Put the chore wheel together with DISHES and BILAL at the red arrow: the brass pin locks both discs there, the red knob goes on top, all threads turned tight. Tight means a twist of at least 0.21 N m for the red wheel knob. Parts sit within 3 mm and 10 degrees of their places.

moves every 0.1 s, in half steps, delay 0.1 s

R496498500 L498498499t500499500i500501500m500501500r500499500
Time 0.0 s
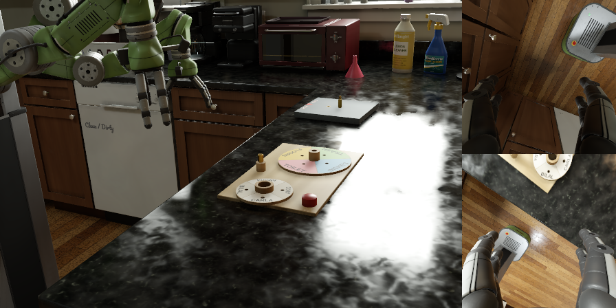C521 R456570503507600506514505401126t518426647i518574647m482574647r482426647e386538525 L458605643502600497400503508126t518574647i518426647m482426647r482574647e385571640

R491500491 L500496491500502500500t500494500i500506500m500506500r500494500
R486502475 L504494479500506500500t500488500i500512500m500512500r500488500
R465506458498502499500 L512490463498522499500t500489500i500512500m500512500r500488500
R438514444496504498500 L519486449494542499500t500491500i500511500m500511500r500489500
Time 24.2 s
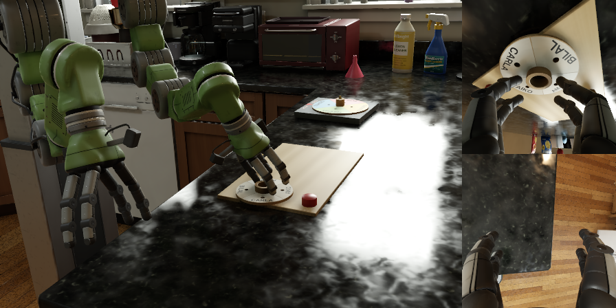C521 R447593421518593467463476410126t518426647i518574647m482574647r482426647e405582496 L514613502541589519457500590054t518535646i518465646m482465646r482535646e458578558

Lt500488500i500507500m500512500r500488500
Lt500492500i500500501m500507500r500492500
Lt500490497i500515496m500514496r500486496
Lt500480492i500533488m500527488r500473488
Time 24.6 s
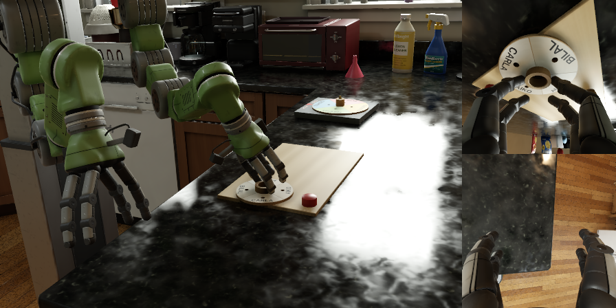C521 R447593421518593467463476410126t518426647i518574647m482574647r482426647e405582495 L514613502541589519457500590039t518525647i518470647m482477646r482523646e458578558

Lt500473486i500544478m500536480r500465480
Li500542480m500525486r500475486
L499490502t500469486i500544478m500520490r500480490
L498474504m500520490
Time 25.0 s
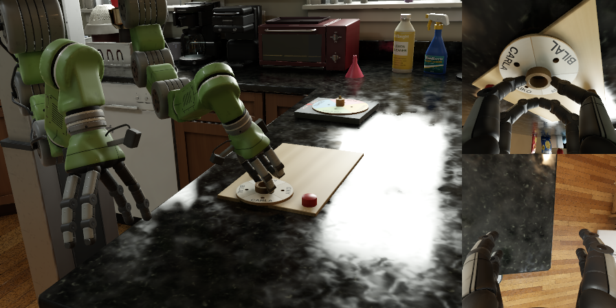C521 R447594421518593467463476410126t518426647i518574647m482574647r482426647e405582495 L514613502541589519457500590034t518524645i518473646m482495639r482505639e458578558

L502450510t500471488i500541481m500517491r500483491
L506426519t500478493i500533488m500510496r500490496
L520422541t500480494i500530490m500507497r500493497
L533440573500502500500t500478492i500534487m500510495r500490495
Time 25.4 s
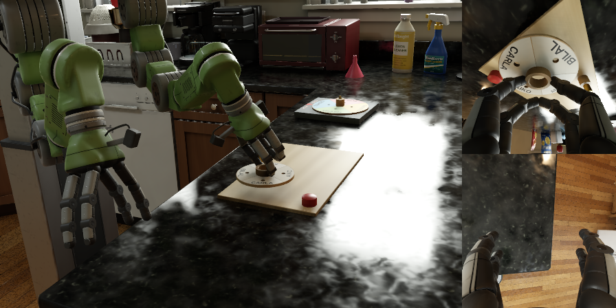C521 R447593421518593467463476410126t518426647i518574647m482574647r482426647e405582496 L516601505541589519457501590035t518524646i518473646m482495641r482506641e459574558

L544464596500504500500t500476491i500535486m500512494r500488494
L548482605502506501500t500475490i500535485m500513493r500487493
L550492606503506499500t500476491i500535486m500512494r500488494
L550496606503508499500t500477491i500533487m500510495r500490495e502518559
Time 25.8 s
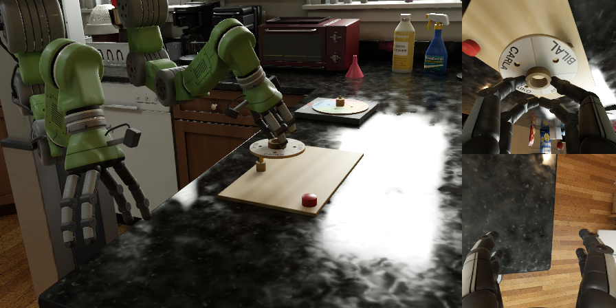C521 R447593421518593467463476410126t518426647i518574647m482574647r482426647e405582496 L525595524541589517461501592035t518524646i518473646m482495641r482506641e460573569

L550498606503508499500t500478492i500531488m500509496r500491496e501516556
L550498606500508500500t500479492i500530489m500508496r500492496e502516555
L550498606500510500500e502514550
L550498606501510498500t500480493i500529490m500507497r500493497
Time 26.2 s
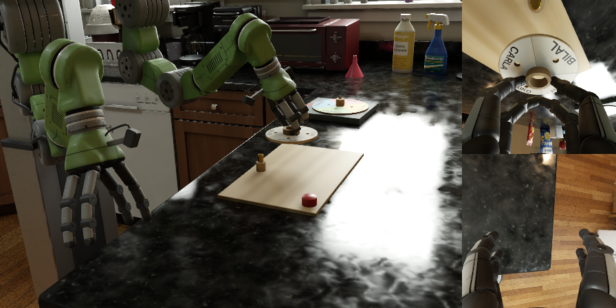C521 R447593421518593467463476410126t518426647i518574647m482574647r482426647e405582495 L537594549543589513468501595035t518524646i518473646m482495641r482506641e460577584

L548500605503508499500
L548500605502508501500
L548498605500510500500
L548498605501510498500
